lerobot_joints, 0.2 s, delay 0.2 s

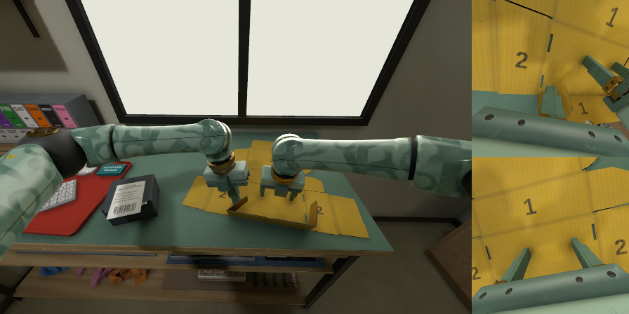R joints 112 8 -113 80 108 -76 92, 606 -16 17, 25 1 -97, 5 -100 0, 80. L joints 101 35 -92 97 120 -86 87, 538 100 40, -4 -28 -96, 4 -96 28, 0. Torso joints 192. Base. Head 14 38. Camera 217 21 457, 76 19 -62, 24 -97 0
{"right_j1.pos": 111.8, "right_j2.pos": 8.4, "right_j3.pos": -112.8, "right_j4.pos": 79.6, "right_j5.pos": 107.7, "right_j6.pos": -75.9, "right_j7.pos": 92.0, "right_grip.pos": 73, "left_j1.pos": 100.6, "left_j2.pos": 35.2, "left_j3.pos": -92.3, "left_j4.pos": 97.0, "left_j5.pos": 120.4, "left_j6.pos": -85.9, "left_j7.pos": 87.1, "left_grip.pos": 0, "t1.pos": 192.3, "forward.pos": 0.0, "left.pos": 0.0, "turn_left.pos": 0.0, "pan.pos": 14.0, "tilt.pos": 38.0}

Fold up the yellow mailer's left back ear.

{"right_j1.pos": 110.8, "right_j2.pos": 8.2, "right_j3.pos": -113.1, "right_j4.pos": 79.0, "right_j5.pos": 107.1, "right_j6.pos": -75.3, "right_j7.pos": 91.5, "right_grip.pos": 73, "left_j1.pos": 98.6, "left_j2.pos": 45.6, "left_j3.pos": -90.9, "left_j4.pos": 106.0, "left_j5.pos": 105.5, "left_j6.pos": -79.5, "left_j7.pos": 85.6, "left_grip.pos": 0, "t1.pos": 191.7, "forward.pos": 0.0, "left.pos": 0.0, "turn_left.pos": 0.0, "pan.pos": 14.0, "tilt.pos": 38.0}
